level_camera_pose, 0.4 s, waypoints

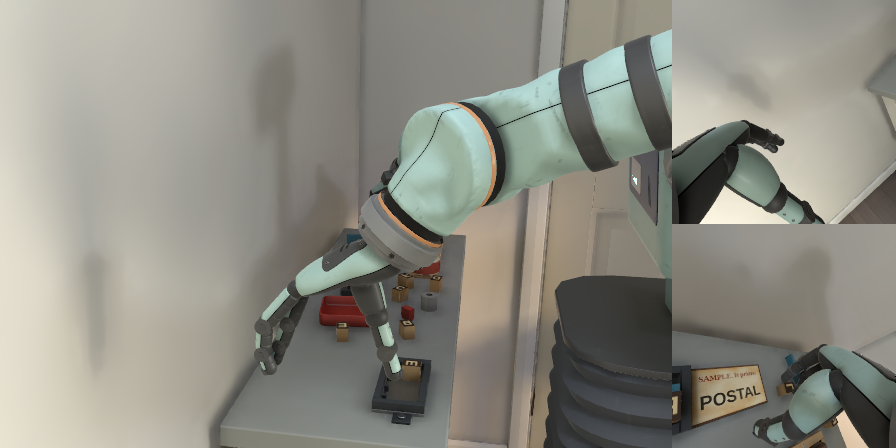R 96 431 1442, -1 100 -1, -53 0 85, 34, tips 13 7 104, 13 72 105, 5 36 62. L -2 280 550, 0 100 0, 98 0 -20, 81, tips 13 10 103, 18 -89 104, 3 -90 105. Base. Camera 513, 0 28 96, 100 0 0
R524608610499600499447500585034t500500500i500500500m500500500 L500570387500600500598500480081t500500500i500500500m500500500 B500500500

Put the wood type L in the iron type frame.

R524611627500600501499499600035m500501499
